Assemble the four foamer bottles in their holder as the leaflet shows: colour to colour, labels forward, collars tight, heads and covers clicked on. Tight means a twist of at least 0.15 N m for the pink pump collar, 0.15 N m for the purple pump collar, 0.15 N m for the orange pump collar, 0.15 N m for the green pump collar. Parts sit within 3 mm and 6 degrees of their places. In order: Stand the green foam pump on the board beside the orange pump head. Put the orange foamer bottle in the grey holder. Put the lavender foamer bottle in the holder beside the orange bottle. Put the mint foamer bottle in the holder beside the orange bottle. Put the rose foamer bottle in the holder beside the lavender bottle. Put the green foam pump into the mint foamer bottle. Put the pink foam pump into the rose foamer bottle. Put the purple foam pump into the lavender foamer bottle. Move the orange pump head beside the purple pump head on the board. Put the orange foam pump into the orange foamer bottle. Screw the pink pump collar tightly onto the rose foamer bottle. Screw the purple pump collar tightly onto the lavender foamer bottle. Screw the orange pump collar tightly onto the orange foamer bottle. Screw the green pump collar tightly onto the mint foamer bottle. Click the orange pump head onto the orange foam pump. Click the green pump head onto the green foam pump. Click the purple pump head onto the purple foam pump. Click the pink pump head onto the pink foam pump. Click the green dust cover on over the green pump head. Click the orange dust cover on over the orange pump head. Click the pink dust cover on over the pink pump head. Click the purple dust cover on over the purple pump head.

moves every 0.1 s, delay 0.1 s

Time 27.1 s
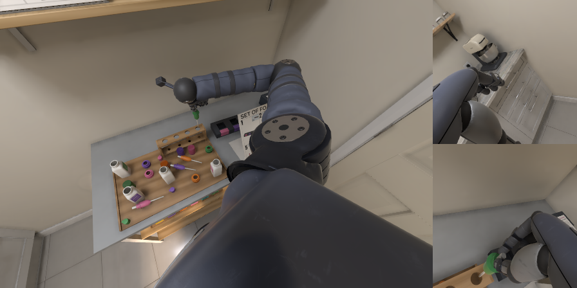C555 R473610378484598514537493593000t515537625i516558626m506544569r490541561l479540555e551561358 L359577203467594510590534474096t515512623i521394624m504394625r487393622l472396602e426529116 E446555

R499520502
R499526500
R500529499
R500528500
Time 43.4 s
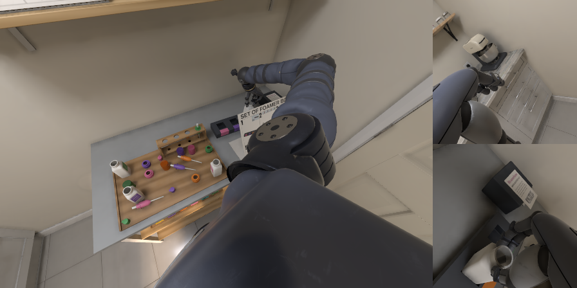C555 R549640422496599490583509555025t515526624i523566625m506565625r490543556l478542551e569554351 L359577203467594510590534474096t515512623i521394624m504394625r487393622l472396602e426529116 E446555

hold
hold
R499503496504501498500
R498506493507501497500
R497508492507500497500
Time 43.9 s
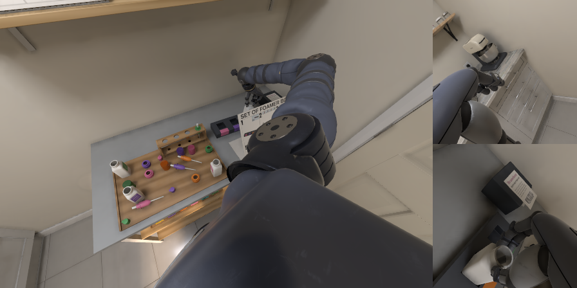C555 R548641421497600494583506555025t515526624i523566625m506565625r490543556l478542551e569553350 L359577203467594510590534474096t515512623i521394624m504394625r487393622l472396602e426529116 E446555

R498508493505500498500
R499507494504500498500
R499506497
R499504499
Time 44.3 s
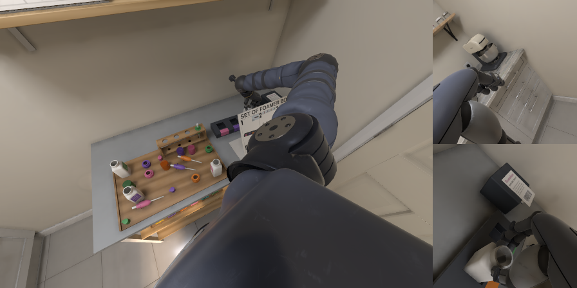C555 R548643418500600501583500556025t515526624i523566625m506565625r490543556l478542551e570553350 L359577203467594510590534474096t515512623i521394624m504394625r487393622l472396602e426529116 E446555

hold
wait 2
Rt500508498i499495499m500497499
Rt499500500i500499500m500500501
Rt500499500i500502500m500502500
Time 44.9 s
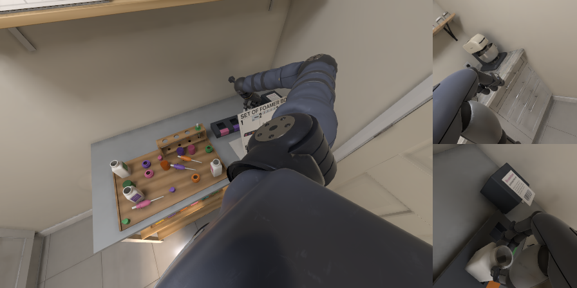C555 R547644418500600501583499555026t515525624i523566626m506565625r490543556l478542551e570554350 L359577203467594510590534474096t515512623i521394624m504394625r487393622l472396602e426529116 E446555

Rt500498500i500503500m500503500
Rt500497500i500504500m500504500
Rt500492500i500509500m500510500r500499502l500499501
Rt500485500i500516500m500519500r500497503l500499503
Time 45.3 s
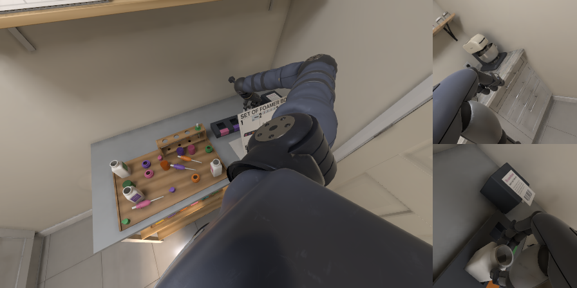C555 R547644418500600501583499555035t515521624i524571626m506570625r490542556l478541551e569554350 L359577203467594510590534474096t515512623i521394624m504394625r487393622l472396602e426529116 E446555

Ri500514500m500522499r500498506l500499503
Ri500509500m500512500r500499504l501499505
Rm500502500r500500503l500500503
Rr500500502l500500503
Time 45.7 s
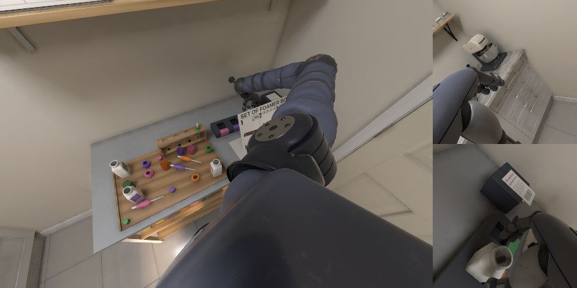C555 R547644418500600501583499555064t515508624i524585626m506589625r490540562l478540556e569554350 L359577203467594510590534474096t515512623i521394624m504394625r487393622l472396602e426529116 E446555

Rm500497500r500500502
Rr500500502l500500502
Rr500500502
Rr500500502l501500501
Rr500500502l501499501
R500489499
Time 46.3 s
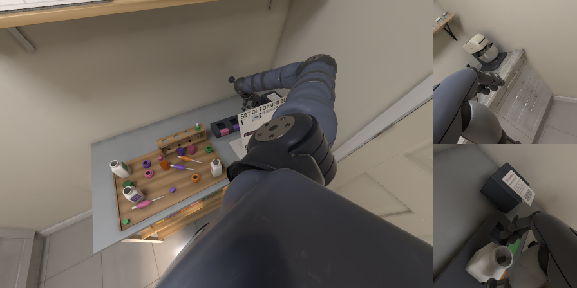C555 R547644418500600501583499555063t515507624i524585626m506586625r490540565l479540559e569554350 L359577203467594510590534474096t515512623i521394624m504394625r487393622l472396602e426529116 E446555

R498470498
R491460491500494500500
R479463480500482500500
R468473472500474500500
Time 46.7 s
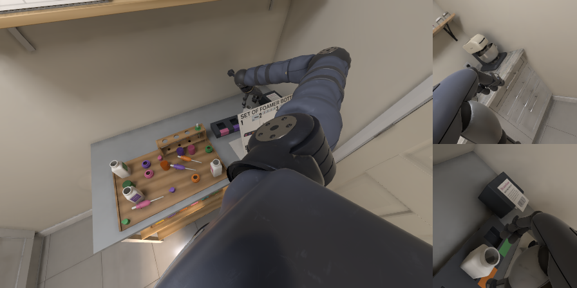C555 R544632415500600501579499561063t515508624i524586626m506586625r490540566l479539559e573549348 L359577203467594510590534474096t515512623i521394624m504394625r487393622l472396602e426529116 E446555

R462486466500472501500
R460496464499472501500
R459500464499472500500
R459501464500472500500
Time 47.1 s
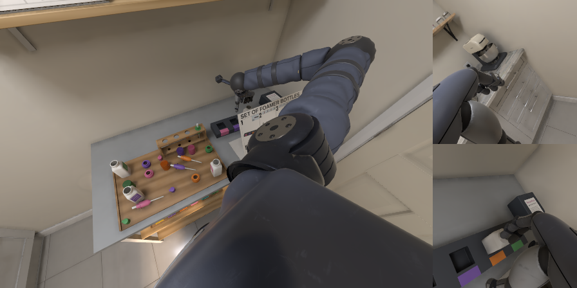C555 R525626399500600501541499591063t515508624i524586626m506586625r490540566l479539559e579541343 L359577203467594510590534474096t515512623i521394624m504394625r487393622l472396602e426529116 E446555

R459501464500472500500
R459500464499471501500
R459500463499471501500
R459500463499472500500
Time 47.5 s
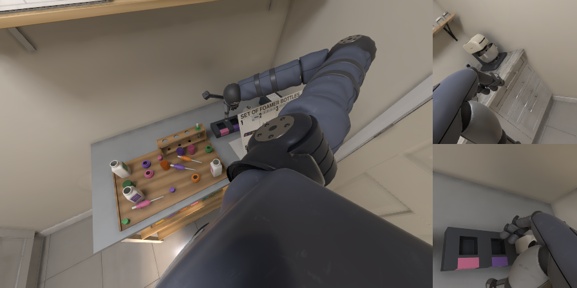C555 R507626383499600501499499600063t515508624i524586626m506586625r490540566l479539559e579541344 L359577203467594510590534474096t515512623i521394624m504394625r487393622l472396602e426529116 E446555

R459500464500472500500
R459500464500472501500
R459501464499472501500
R459500464499472500500
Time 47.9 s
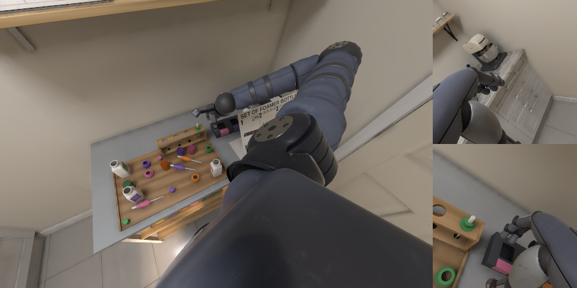C555 R489626366499600500457499590063t515508624i524586626m506586625r490540566l479539559e575547347 L359577203467594510590534474096t515512623i521394624m504394625r487393622l472396602e426529116 E446555

R459500464500472500500
R459500464500471500500
R459500463500471500500
R459499463500472501500e474522511
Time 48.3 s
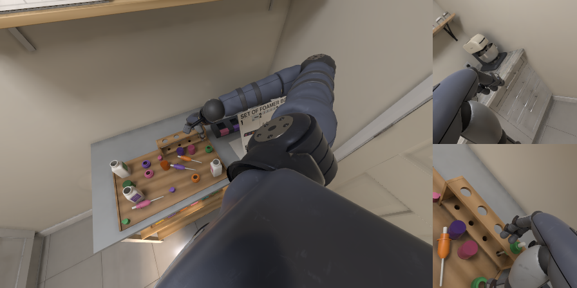C555 R471627350500600500423500563063t515508624i524586626m506586625r490540566l479539559e566557352 L359577203467594510590534474096t515512623i521394624m504394625r487393622l472396602e426529116 E446555

R459499464499472501500e468520511
R459500464499472500500e466521511
R459500464500472500500e462523509
R459500464500472500500e459520508
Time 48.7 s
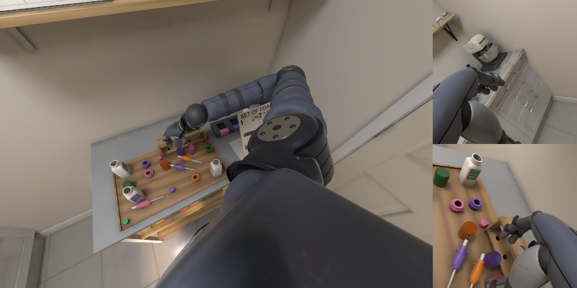C555 R452626334500600500403500525063t515508624i524586626m506586625r490540566l479539559e551567357 L359577203467594510590534474096t515512623i521394624m504394625r487393622l472396602e426529116 E446555

R459500464500472501500e455516506
R459500464500472501500
R459499464500472500500
R459499463500471500500
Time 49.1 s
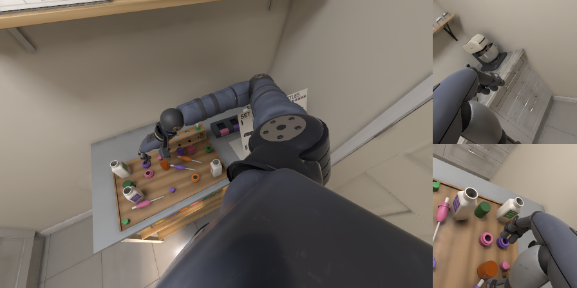C555 R434627318500600500402500482063t515508624i524586626m506586625r490540566l479539559e529573358 L359577203467594510590534474096t515512623i521394624m504394625r487393622l472396602e426529116 E446555

R459499463500471501500
R460501464500472501500
R460503464500472501500
R465512468500475500500
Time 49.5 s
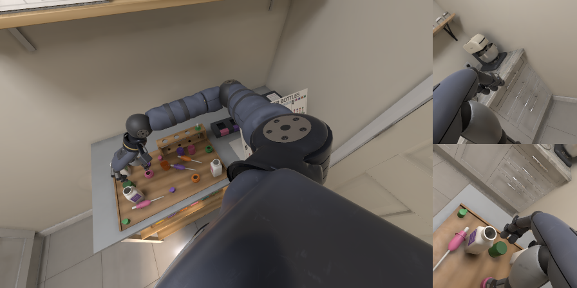C555 R416627302500600500419500442063t515508624i524586626m506586625r490540566l479539559e505576354 L359577203467594510590534474096t515512623i521394624m504394625r487393622l472396602e426529116 E446555

R473524476500480500500
R484525486500487501500
R494513495
hold
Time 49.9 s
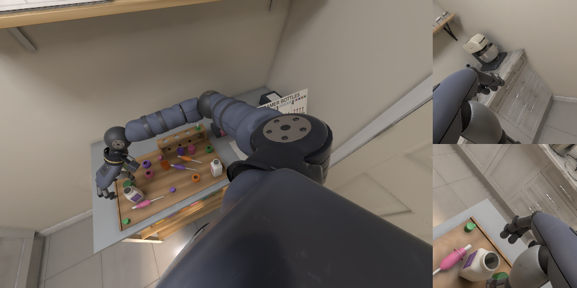C555 R408636295500600500432500426063t515508624i524586626m506586625r490540566l479539559e494581348 L359578203467594510590534474096t515512623i521394624m504394625r487393622l472396602e427529116 E446555

hold
hold
R500508500t500509500i500493500m501492500e500500500
R499516500t500513500i500489500m501488500
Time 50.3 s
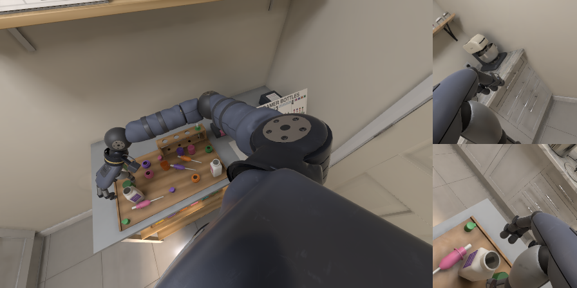C555 R408637295500600500432500427060t515509624i524584626m506584625r490540566l479539559e493581348 L359577203467594510590534474096t515512623i521394624m504394625r487393622l472396602e426529116 E446555

R499519500t500512500i500489500m500488500
R500517500t500510500i500488500m500488500
R501512500t500509500m500490500
R501508500t500508500i500493500m500495500
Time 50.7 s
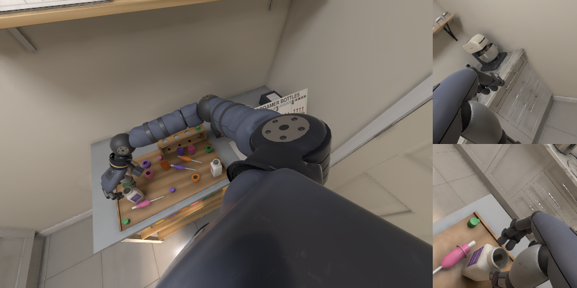C555 R407643295500600500432500427033t515522624i524571626m506570625r490540566l479539559e493583346 L359578203467594510590534474096t515512623i521394624m504394625r487393622l472396602e426529116 E446555

R500504500t500503500i500495500m500497500
Rt500504499i500496499m500497499
Rt501516495i499491497m499491497r500500498l500500498
Rt502526491i498488496m499488495r500500497
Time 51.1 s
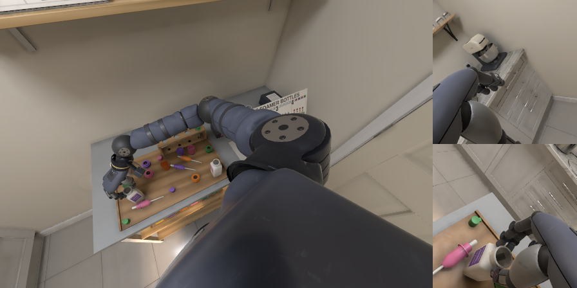C555 R408645295500600500432500427026t515525624i524566625m506566625r490540566l479539559e493585346 L359578203467594510590534474096t515512623i521394624m504394625r487393622l472396602e426529116 E446555

Rt502523493i498490497m499489496l501500497
Rt502520494r500500497
Rt501515496i499492498m500491497r500500497l501501498
Rt501514496r500500497l500500498
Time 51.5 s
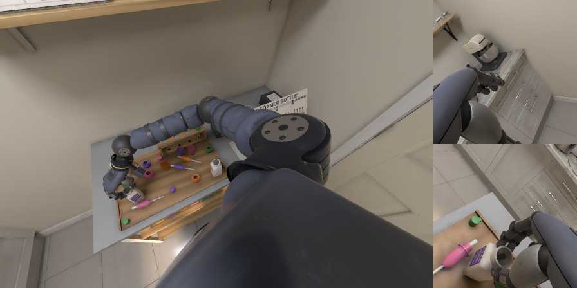C555 R408645295500600500432500427025t515526624i523566625m506566625r490540562l479540556e493585346 L359577203467594510590534474096t515512623i521394624m504394625r487393622l472396602e426529116 E446555

Rm500492497r500500497l500500498
Rt501514497i499493499m500492498l500500498
Rm500493498r500501497l500501498
Rl500501498
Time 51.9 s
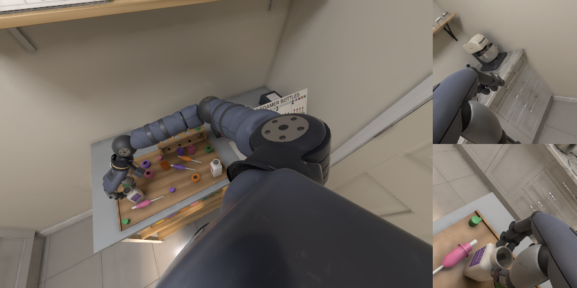C555 R408645295500600500432500427025t515525624i524565626m506566625r490540559l479540553e493585346 L359577203467594510590534474096t515512623i521394624m504394625r487393622l472396602e426529116 E446555

Rt501514497i499494498l500501498
Rt501512497r499501499
Rt501511497i499495498m500494498l500501499
Rr500501499
Rr500502499
Rt501513497
R500492500t501515497i499493499m500493498
R500477500m500492497
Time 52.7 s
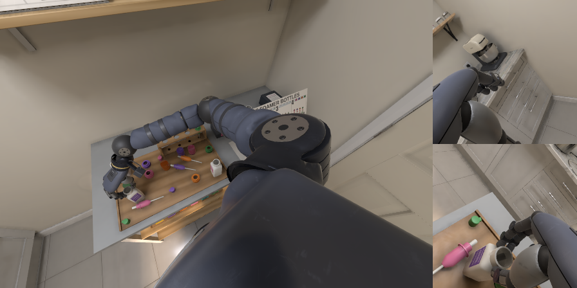C555 R408645295500600500432500427026t515525624i523565625m506566625r490543556l478542551e494584346 L359578203467594510590534474096t515512623i521394624m504394625r487393622l472396602e426529116 E446555

R499462501i499493498
R500452501t501514497
R504448503t501512497i500494498m500493498e501473512
R510449509500502499500i500495499m500494498
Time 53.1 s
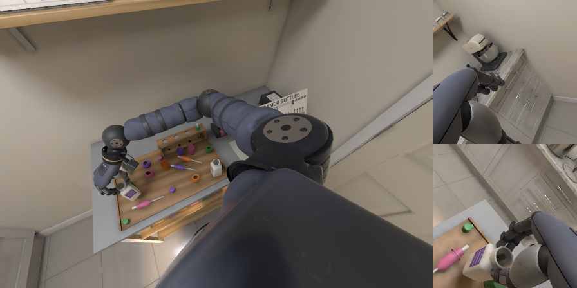C555 R408627295499600500432500427026t515525624i523565625m506566625r490543556l478542551e494575350 L359578203467594510590534474096t515512623i521394624m504394625r487393622l472396602e426529116 E446555

R518457518500504498500t501513497
R528470528499504498500t502514496i499494498m499493497
R535483535499504498500t502515496m499492497
R538494538500504498500
